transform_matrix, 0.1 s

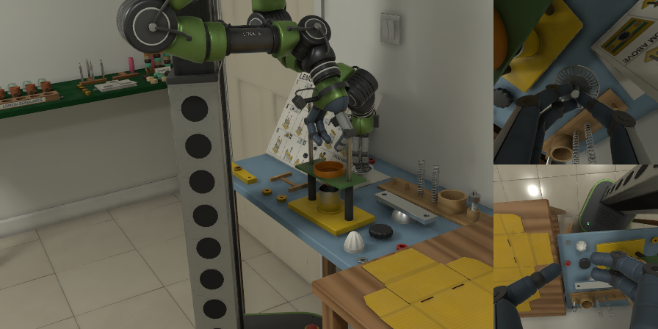R 180 -257 281, 0 0 -100, -51 86 0, 36, tips 0 -27 130, 12 26 130, -12 26 130. L 299 62 117, 0 0 -100, 32 95 0, 1, tips 0 9 145, 12 -13 147, -12 -5 145. Base. Camera 59 -1466 732, -5 93 -37, 100 2 -7
right matrix: -0.862 -0.506 -0.001 0.180 -0.506 0.862 0.002 -0.257 0.000 0.002 -1.000 0.281; gripper: 0.036; thumb: 0.000 -0.027 0.130; index: 0.012 0.026 0.130; middle: -0.012 0.026 0.130
left matrix: -0.948 0.318 -0.002 0.299 0.318 0.948 -0.001 0.062 0.001 -0.001 -1.000 0.117; gripper: 0.001; thumb: 0.000 0.009 0.145; index: 0.012 -0.013 0.147; middle: -0.012 -0.005 0.145
base: 0.000 0.000 0.000

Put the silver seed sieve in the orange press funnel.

right matrix: -0.862 -0.506 -0.001 0.181 -0.506 0.862 0.001 -0.256 0.000 0.001 -1.000 0.281; thumb: 0.000 -0.027 0.129; middle: -0.012 0.025 0.130
left matrix: -0.852 0.523 -0.005 0.290 0.523 0.852 -0.008 0.052 0.000 -0.010 -1.000 0.149; gripper: 0.000; thumb: 0.000 0.005 0.143; index: 0.012 -0.005 0.145
